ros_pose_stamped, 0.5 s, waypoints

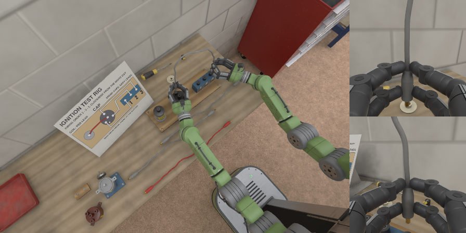R 781 -161 164, 89 45 -2, 45 -89 2, 3, tips 18 -9 146, 18 10 146, -18 13 146, -18 -13 146. L 807 69 175, 91 -41 0, -41 -91 -2, 3, tips 18 9 147, 18 -10 147, -18 -13 145, -18 12 145. Base. Camera 436 348 1099, 26 -18 -95, -62 -78 -2
right_pose: {position: {x: 0.7806, y: -0.1614, z: 0.1644}, orientation: {x: -0.692, y: -0.170, z: -0.684, w: 0.154}}
right_gripper: {position: 0.0027}
right_thumb: {thumb_x: 0.0183, thumb_y: -0.0088, thumb_z: 0.1457}
right_index: {index_x: 0.0184, index_y: 0.0099, index_z: 0.1457}
right_middle: {middle_x: -0.0184, middle_y: 0.0128, middle_z: 0.1458}
right_ring: {ring_x: -0.0184, ring_y: -0.0131, ring_z: 0.1455}
left_pose: {position: {x: 0.8070, y: 0.0691, z: 0.1748}, orientation: {x: 0.690, y: -0.155, z: 0.692, w: 0.144}}
left_gripper: {position: 0.0026}
left_thumb: {thumb_x: 0.0185, thumb_y: 0.0086, thumb_z: 0.1466}
left_index: {index_x: 0.0184, index_y: -0.0099, index_z: 0.1466}
left_middle: {middle_x: -0.0184, middle_y: -0.0131, middle_z: 0.1453}
left_ring: {ring_x: -0.0184, ring_y: 0.0124, ring_z: 0.1455}
base: {forward: 0.0000, left: 0.0000, turn_left: 0.000}

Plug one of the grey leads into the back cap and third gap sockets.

right_pose: {position: {x: 0.7801, y: -0.1590, z: 0.1568}, orientation: {x: -0.686, y: -0.165, z: -0.691, w: 0.153}}
right_gripper: {position: 0.0000}
right_thumb: {thumb_x: 0.0184, thumb_y: 0.0204, thumb_z: 0.1269}
right_index: {index_x: 0.0184, index_y: -0.0297, index_z: 0.1172}
right_middle: {middle_x: -0.0184, middle_y: -0.0283, middle_z: 0.1177}
right_ring: {ring_x: -0.0184, ring_y: 0.0269, ring_z: 0.1186}
left_pose: {position: {x: 0.8069, y: 0.0694, z: 0.1656}, orientation: {x: 0.687, y: -0.148, z: 0.697, w: 0.144}}
left_gripper: {position: 0.0000}
left_thumb: {thumb_x: 0.0185, thumb_y: -0.0144, thumb_z: 0.1336}
left_index: {index_x: 0.0184, index_y: 0.0221, index_z: 0.1276}
left_middle: {middle_x: -0.0184, middle_y: 0.0149, middle_z: 0.1303}
left_ring: {ring_x: -0.0184, ring_y: -0.0166, ring_z: 0.1295}
base: {forward: 0.0000, left: -0.0001, turn_left: 0.000}
